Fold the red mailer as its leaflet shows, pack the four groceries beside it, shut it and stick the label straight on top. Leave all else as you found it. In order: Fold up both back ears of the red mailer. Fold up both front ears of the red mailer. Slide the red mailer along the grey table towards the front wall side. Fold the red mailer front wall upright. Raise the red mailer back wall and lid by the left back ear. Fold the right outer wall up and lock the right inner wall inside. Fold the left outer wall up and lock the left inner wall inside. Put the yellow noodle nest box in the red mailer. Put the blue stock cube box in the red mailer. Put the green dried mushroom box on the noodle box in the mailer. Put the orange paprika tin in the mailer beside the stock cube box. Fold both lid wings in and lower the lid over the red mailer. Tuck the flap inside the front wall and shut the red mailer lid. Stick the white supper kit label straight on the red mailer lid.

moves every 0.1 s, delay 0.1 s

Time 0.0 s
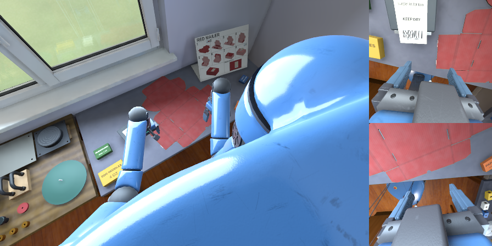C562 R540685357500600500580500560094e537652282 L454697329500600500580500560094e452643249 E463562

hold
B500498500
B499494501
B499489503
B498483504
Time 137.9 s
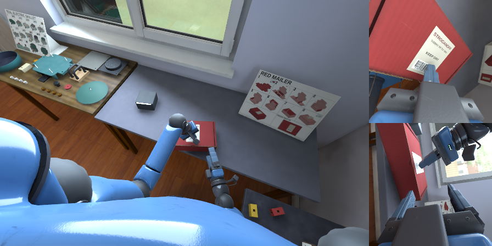C558 R533685321484506598499400506085e572645198 L515696346537591517583459538000e457652266 E512558

L500508499
hold
hold
hold
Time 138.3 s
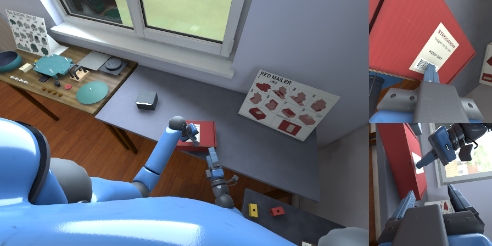C558 R533685321484506598499400506085e572645198 L515697346537591518583459538000e457653266 E512558

hold
R501499502
hold
hold
hold
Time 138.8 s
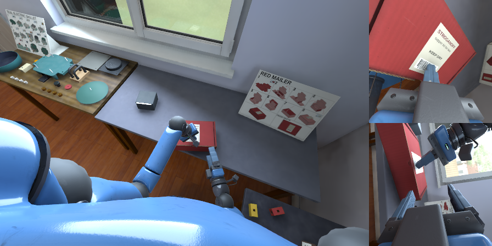C558 R533685321484506598499400506085e571645198 L515697346537591518583459538000e457653266 E512558

L485492495
L470482489
L460484486
L458493484
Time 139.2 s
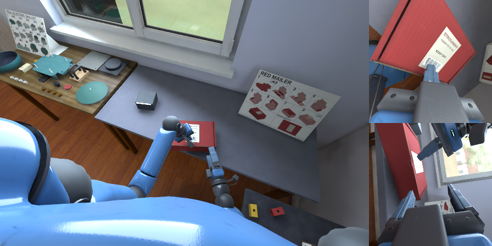C558 R533685321484506598499400506085e571645197 L504692342537591517583459538000e453653259 E512558

L473498489
hold
hold
hold
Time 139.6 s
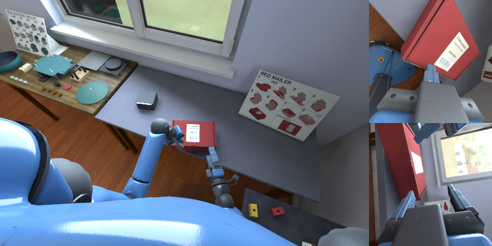C558 R533685321484506598499400506085e572645198 L498692339537591517583459538000e451653255 E512558

hold
L499500500
L495496499
L489490498
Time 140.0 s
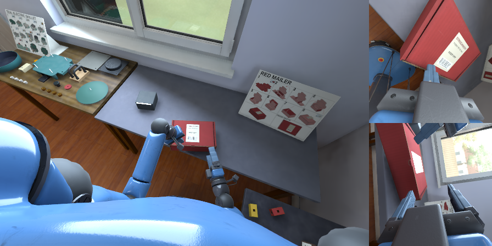C558 R533685321484506598499400506085e571645198 L497691339537591517583459538000e451653255 E512558

L483484497500500500540
L479478497500500500540
L476475496500500500540
L474475495500500500540
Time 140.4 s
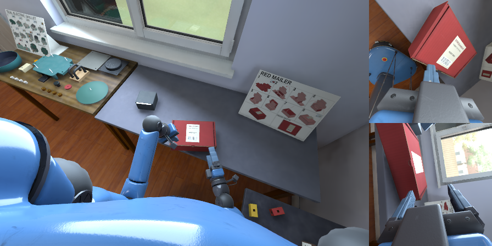C558 R533685321484506598499400506085e571645197 L488682338537591517583459538006e451653253 E512558

L477478496499500500540
L483483497499500500540
L489489499500500501540
R500500500 L495495500500500501536
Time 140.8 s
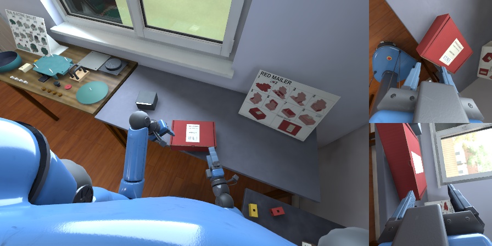C558 R533685321484506598499400506085e571645198 L480675336537591517583459539064e451653254 E512558

L499499500
hold
hold
hold
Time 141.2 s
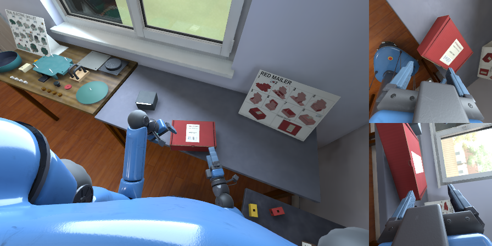C558 R533685321484506598499400506085e571645198 L480674336537592517583460539085e451653254 E512558

hold
hold
hold
hold
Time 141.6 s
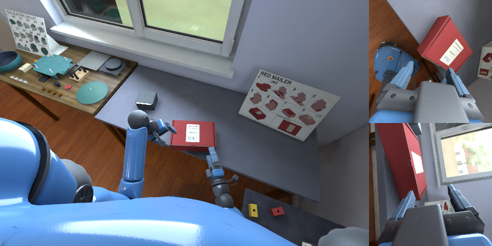C558 R533685321484506598499400506085e571645197 L480674336537592517583460539085e451653254 E512558

hold
hold
hold
hold
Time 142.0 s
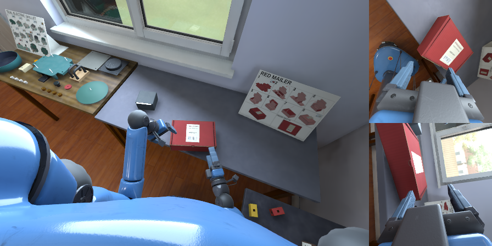C558 R533685321484506598499400506085e571645198 L480674336537592517583460539085e451653254 E512558

done
